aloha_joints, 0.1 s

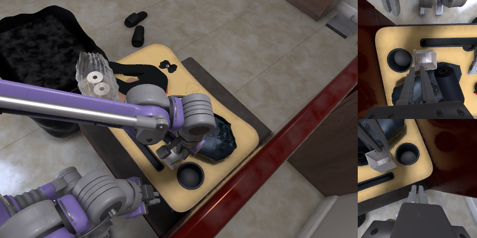R joints -1 -9 131 -13 57 31, 323 -214 317, 38 -18 -91, -42 -91 0, 5. L joints -34 37 103 -6 81 39, 463 -167 324, 0 0 -100, -7 100 0, 13. Torso joints 166. Camera 265 -278 943, 38 29 -88, 75 -65 11
[-0.595, 0.637, 1.796, -0.112, 1.410, 0.677, 0.16, -0.014, -0.152, 2.287, -0.221, 0.991, 0.534, 0.07, 0.166]

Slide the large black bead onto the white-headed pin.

[-0.595, 0.638, 1.796, -0.111, 1.410, 0.677, 0.13, -0.014, -0.152, 2.287, -0.221, 0.991, 0.534, 0.09, 0.166]
